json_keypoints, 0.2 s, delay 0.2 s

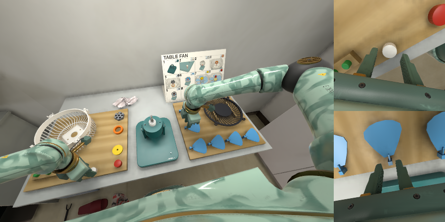R 415 -193 857, 0 0 -100, -100 2 0, 26. L 299 287 839, 0 0 -100, -74 -67 0, 46. Base. Camera 139 -16 1366, 59 -13 -79, -22 -98 0
{"right": {"points": [415.2, -193.6, 976.5, 437.6, -193.8, 856.5, 392.0, -193.1, 856.6]}, "left": {"points": [298.4, 286.7, 959.0, 274.4, 264.6, 838.9, 322.8, 308.8, 839.0]}, "base": [0.0, 0.0, 0.000]}

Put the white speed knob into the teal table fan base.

{"right": {"points": [415.2, -193.6, 976.5, 437.6, -193.7, 856.5, 392.0, -193.0, 856.6]}, "left": {"points": [297.3, 287.1, 933.9, 273.4, 264.9, 813.8, 321.9, 309.1, 813.9]}, "base": [0.0, 0.1, 0.000]}
